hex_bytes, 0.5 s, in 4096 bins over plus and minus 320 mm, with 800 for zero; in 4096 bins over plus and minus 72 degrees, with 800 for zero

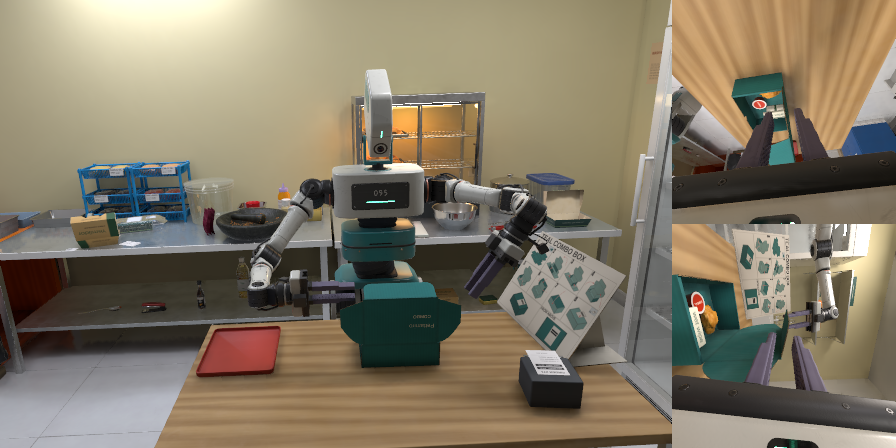R 22 549 1226, 100 -1 1, 0 -98 -18, 26. L 353 537 1186, -55 84 0, 0 0 -100, 33. Base. Camera 768, -1 27 96, 100 3 0

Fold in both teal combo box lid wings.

7BA81A78298994152BC69800800800800800800BE9800800800
